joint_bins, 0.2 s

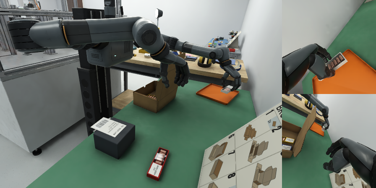R joints 28 94 -18 123 110 -51 -17, 523 -238 1054, 9 11 -99, 59 80 14, 28, tips 17 24 124, 26 69 125, 6 69 125, -15 69 121. L joints 55 50 -50 70 68 -53 6, 743 264 897, -1 0 -100, -93 37 1, 35, tips 17 -22 124, 26 -74 125, 6 -73 125, -15 -69 121. Torso joints 637. Base. Camera 674 -783 1275, -42 79 -44, 88 48 3

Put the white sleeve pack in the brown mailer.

128 129 129 129 128 128 128 76 128 128 128 128 128 128 128 128 128 128 128 128 129 134 137 132 151 118 106 55 128 128 128 128 128 128 128 128 128 128 128 128 128 128 128 128
